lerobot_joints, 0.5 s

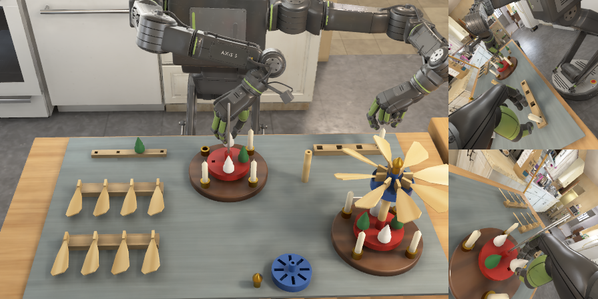R joints 107 -12 -102 79 87 -115 137, 437 53 107, -3 -13 -99, 57 -82 9, 12, tips 15 32 124, 24 60 125, 6 58 125, -10 43 56, -22 42 51. L joints 83 87 -73 84 126 -97 -82, 361 468 111, -1 0 -100, -9 100 0, 32, tips 15 -23 125, 23 -71 125, 6 -70 125, -10 -40 66, -22 -39 60. Torso joints 360. Base. Camera 1512 104 1008, -75 -4 -66, -6 100 0
{"right_j1.pos": 107.1, "right_j2.pos": -11.8, "right_j3.pos": -102.0, "right_j4.pos": 78.5, "right_j5.pos": 87.2, "right_j6.pos": -114.8, "right_j7.pos": 137.3, "right_grip.pos": 13, "right_thumb_x.pos": 15.2, "right_thumb_y.pos": 31.8, "right_thumb_z.pos": 123.6, "right_index_x.pos": 23.7, "right_index_y.pos": 60.2, "right_index_z.pos": 124.9, "right_middle_x.pos": 6.0, "right_middle_y.pos": 57.7, "right_middle_z.pos": 124.9, "right_ring_x.pos": -10.0, "right_ring_y.pos": 42.6, "right_ring_z.pos": 56.0, "right_little_x.pos": -21.8, "right_little_y.pos": 41.8, "right_little_z.pos": 51.0, "left_j1.pos": 82.7, "left_j2.pos": 86.6, "left_j3.pos": -72.9, "left_j4.pos": 83.7, "left_j5.pos": 125.7, "left_j6.pos": -96.7, "left_j7.pos": -82.4, "left_grip.pos": 34, "left_thumb_x.pos": 15.1, "left_thumb_y.pos": -23.2, "left_thumb_z.pos": 124.5, "left_index_x.pos": 23.4, "left_index_y.pos": -70.7, "left_index_z.pos": 125.1, "left_middle_x.pos": 6.0, "left_middle_y.pos": -70.4, "left_middle_z.pos": 125.1, "left_ring_x.pos": -9.8, "left_ring_y.pos": -40.3, "left_ring_z.pos": 65.6, "left_little_x.pos": -21.5, "left_little_y.pos": -39.2, "left_little_z.pos": 59.7, "t1.pos": 359.9, "forward.pos": 0.0, "left.pos": 0.0, "turn_left.pos": 0.0}

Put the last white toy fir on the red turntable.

{"right_j1.pos": 107.2, "right_j2.pos": -13.1, "right_j3.pos": -103.7, "right_j4.pos": 76.5, "right_j5.pos": 88.9, "right_j6.pos": -114.7, "right_j7.pos": 135.4, "right_grip.pos": 0, "right_thumb_x.pos": 16.3, "right_thumb_y.pos": 44.6, "right_thumb_z.pos": 119.7, "right_index_x.pos": 22.7, "right_index_y.pos": 53.7, "right_index_z.pos": 122.8, "right_middle_x.pos": 5.5, "right_middle_y.pos": 51.7, "right_middle_z.pos": 122.0, "right_ring_x.pos": -10.2, "right_ring_y.pos": 42.9, "right_ring_z.pos": 55.7, "right_little_x.pos": -21.5, "right_little_y.pos": 41.7, "right_little_z.pos": 51.0, "left_j1.pos": 82.6, "left_j2.pos": 86.6, "left_j3.pos": -72.9, "left_j4.pos": 83.7, "left_j5.pos": 125.7, "left_j6.pos": -96.7, "left_j7.pos": -82.5, "left_grip.pos": 33, "left_thumb_x.pos": 15.1, "left_thumb_y.pos": -22.9, "left_thumb_z.pos": 124.5, "left_index_x.pos": 23.4, "left_index_y.pos": -71.2, "left_index_z.pos": 125.1, "left_middle_x.pos": 6.0, "left_middle_y.pos": -70.3, "left_middle_z.pos": 125.1, "left_ring_x.pos": -9.9, "left_ring_y.pos": -40.3, "left_ring_z.pos": 65.5, "left_little_x.pos": -21.1, "left_little_y.pos": -39.3, "left_little_z.pos": 59.2, "t1.pos": 360.3, "forward.pos": 0.0, "left.pos": -0.1, "turn_left.pos": 0.0}
